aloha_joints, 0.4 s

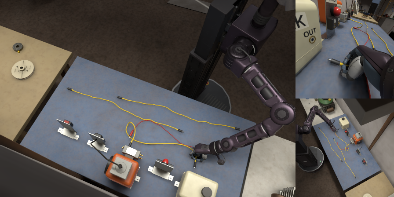R joints 95 15 133 104 13 9 -46, 229 -555 -1, 13 -45 -88, -96 -28 0, 0, tips 14 30 91, 16 44 92, 6 37 54, -8 35 48, -18 35 44. Torso joints 637. Base. Camera 180 -891 1197, -27 32 -91, 74 68 2
[1.666, 0.269, 2.324, 1.814, 0.220, 0.149, -0.811, 0.00, 0.014, 0.030, 0.091, 0.016, 0.044, 0.092, 0.006, 0.037, 0.054, -0.008, 0.035, 0.048, -0.018, 0.035, 0.044, 0.637, 0.000, 0.000, 0.000]

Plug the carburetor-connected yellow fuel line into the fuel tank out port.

[1.659, 0.269, 2.326, 1.810, 0.223, 0.148, -0.808, 0.10, 0.015, 0.025, 0.091, 0.015, 0.055, 0.092, 0.006, 0.037, 0.062, -0.008, 0.034, 0.053, -0.018, 0.034, 0.049, 0.637, 0.000, 0.000, 0.001]
